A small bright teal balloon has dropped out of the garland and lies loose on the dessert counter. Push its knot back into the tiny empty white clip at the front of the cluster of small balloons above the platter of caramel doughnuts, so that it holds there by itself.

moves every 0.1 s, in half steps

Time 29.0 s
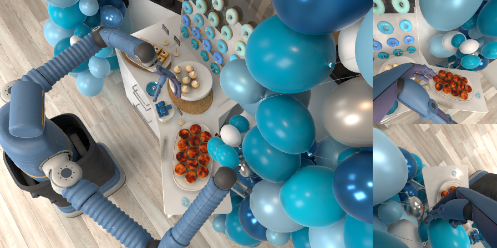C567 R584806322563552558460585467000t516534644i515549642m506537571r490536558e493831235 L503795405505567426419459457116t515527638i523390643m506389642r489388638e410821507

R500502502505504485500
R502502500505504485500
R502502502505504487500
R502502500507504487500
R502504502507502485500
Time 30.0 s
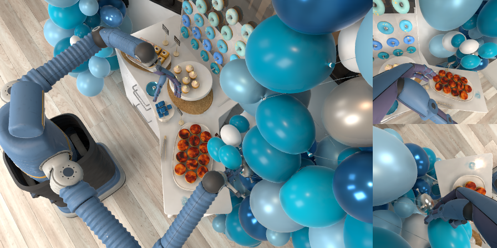C567 R588808323578528556482596477000t516534644i515549642m506537571r490536558e482829222 L503795405505567426419459457116t515527638i523390643m506389642r489388638e410821507

R502504500505502485500
R502502500505504485500
R502504500505504487500
R504504503505502487500
R502502502504502489500
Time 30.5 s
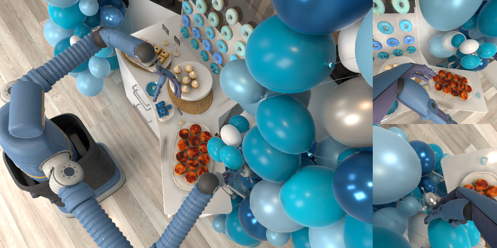C567 R590810323582516555494598481000t516534644i515549642m506537571r490536558e476826217 L503795405505567426419459457116t515527638i523390643m506389642r489388638e410821507

R500498502503502493500
hold
hold
R496496499
hold
hold
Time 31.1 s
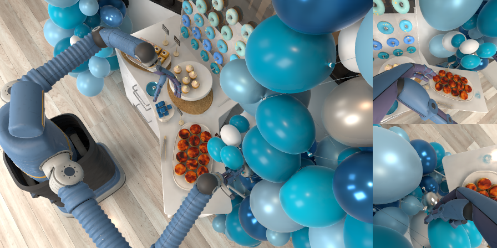C567 R590810323583514555496598482000t516534644i515549642m506537571r490536558e474825215 L503795405505567426419459457116t515527638i523390643m506389642r489388638e410821507

hold
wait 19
R500500500496506497500
R502502498493510495500
R502502498493510495500
R501498496494508497500t498506499
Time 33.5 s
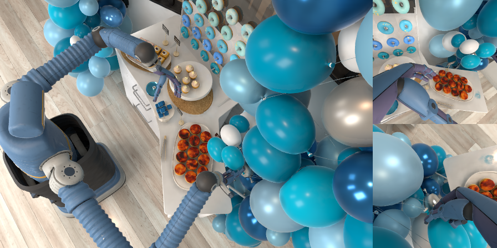C567 R591811322586513550497598479000t516534644i515549642m506537571r490536558e475826216 L503795405505567426419459457116t515527638i523390643m506389642r489388638e410821507

R499496496496508499500
R499494496498508498500
R499496496498510498500
R501496494498510500500
Rt498508500
